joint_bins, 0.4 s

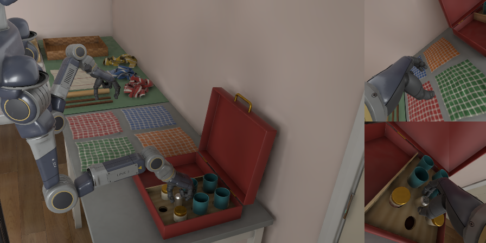R joints 26 16 -30 81 5 -58 4, 546 -207 69, 0 0 -100, 100 1 0, 39, tips 15 20 125, 24 73 125, 6 74 126, -10 41 65, -22 40 59. L joints 13 18 22 122 15 -107 -27, 406 328 263, 0 0 -100, -100 0 0, 69, tips 14 -5 124, 24 -88 126, 7 -89 125, -10 -40 66, -21 -39 60. Torso joints 684. Base. Camera 95 -1173 952, 37 80 -47, 92 -39 5

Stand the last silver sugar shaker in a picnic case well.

126 134 130 150 130 100 130 144 128 122 128 128 135 128 128 134 128 128 128 129 129 127 129 128 128 128 128 128 128 128 183 128 128 128 128 128 128 128 128 128 128 128 128 128 128 128 128 128 128 128
